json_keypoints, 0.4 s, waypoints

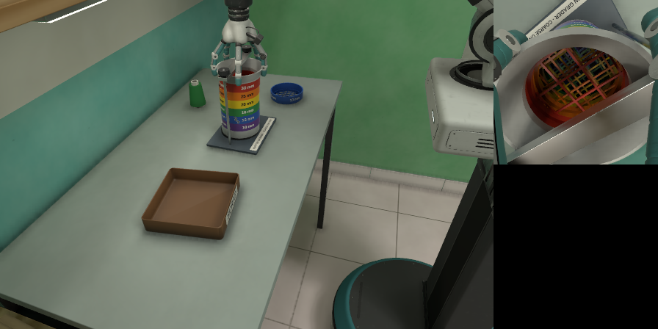R 693 -106 238, 5 0 -100, 100 -3 5, 137, tips 0 -75 148, 89 -29 145, 46 64 146, -44 62 147, -89 -29 145. Camera 317 868 671, 29 -74 -61, -95 -32 -6
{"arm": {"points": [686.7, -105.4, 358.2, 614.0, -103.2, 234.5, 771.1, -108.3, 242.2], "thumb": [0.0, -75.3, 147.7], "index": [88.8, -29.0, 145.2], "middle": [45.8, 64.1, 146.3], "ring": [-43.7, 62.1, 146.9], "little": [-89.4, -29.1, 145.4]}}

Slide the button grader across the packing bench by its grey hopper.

{"arm": {"points": [681.3, -106.0, 372.3, 613.5, -104.2, 250.6, 755.1, -108.7, 254.2], "thumb": [0.0, -50.1, 148.4], "index": [90.1, -29.2, 144.8], "middle": [28.7, 39.2, 148.1], "ring": [-28.0, 38.6, 147.8], "little": [-90.0, -29.3, 144.9]}}
